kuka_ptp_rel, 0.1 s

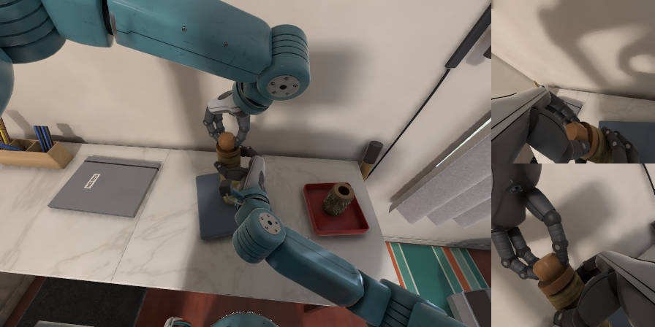R joints 31 8 -65 114 141 71 -42, 485 75 204, 61 74 -29, 77 -64 -1, 46, tips 15 15 124, 21 76 125, 4 77 125. L joints 125 4 -114 94 94 -99 141, 487 72 269, -2 4 -100, -50 -87 -3, 27, tips 16 -26 124, 20 -66 125, 5 -69 125. Torso joints 281. Base. Head 5 50. Camera 155 6 582, 64 5 -77, 8 -100 0

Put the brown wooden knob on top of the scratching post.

R: PTP_REL {A1 0.06, A2 -0.06, A3 0.01, A4 0.03, A5 0.05, A6 0.08, A7 -0.09}
R: GRIP(31.1)
L: PTP_REL {A1 1.10, A2 3.85, A3 -0.17, A4 6.03, A5 -5.66, A6 5.43, A7 -7.40}
L: GRIP(11.9)
L: SET_index({index_x 0.4, index_y -1.2, index_z 0.1})
